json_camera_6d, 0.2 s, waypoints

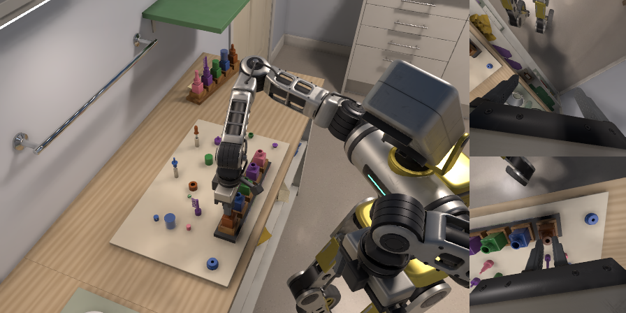R -16 146 1150, -1 71 71, -32 67 -67, 18. L 207 234 667, -1 71 71, 35 66 -66, 110. Base. Camera 1837, 1 -71 -70
{"right": {"position": [-0.016, 0.146, 1.150], "rotation": [0.948, 0.236, -0.216, -0.319, 0.667, -0.673], "gripper": 0.018}, "left": {"position": [0.207, 0.234, 0.667], "rotation": [0.935, -0.240, 0.260, 0.354, 0.663, -0.660], "gripper": 0.110}, "base": [0.000, 0.000, 0.000]}

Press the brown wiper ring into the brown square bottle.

{"right": {"position": [-0.016, 0.147, 1.151], "rotation": [0.947, 0.236, -0.216, -0.319, 0.668, -0.672], "gripper": 0.013}, "left": {"position": [0.207, 0.234, 0.667], "rotation": [0.935, -0.240, 0.260, 0.353, 0.663, -0.660], "gripper": 0.110}, "base": [0.000, 0.000, 0.000]}
